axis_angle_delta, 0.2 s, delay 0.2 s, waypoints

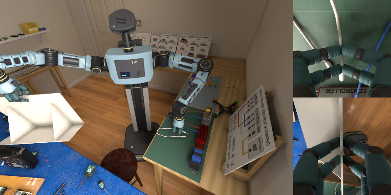R 406 -549 391, -17 0 -99, -99 0 17, 0, tips 19 -6 130, 19 6 130, -19 6 130, -19 -6 130. L 392 303 11, 2 5 -100, -87 50 0, 0, tips 19 7 109, 19 -7 109, -19 -7 109, -19 7 109. Base. Camera 986 129 800, -78 -3 -62, 2 100 -8

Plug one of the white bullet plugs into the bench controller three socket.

right position: -0.1 0.0 0.1; rotation: 0.17 0.77 0.61 0.8; gripper: 0.1; thumb: 0.0 2.7 -1.8; index: 0.0 -4.1 -4.0; middle: 0.0 -4.2 -4.2; ring: 0.1 4.0 -3.5
left position: 0.0 0.0 0.0; rotation: -0.49 -0.23 -0.84 0.4; thumb: 0.0 -0.3 -0.2; index: 0.0 0.5 -0.4; middle: 0.0 0.4 -0.2; ring: 0.0 -0.4 -0.2
base: 0.0 0.0 0.0
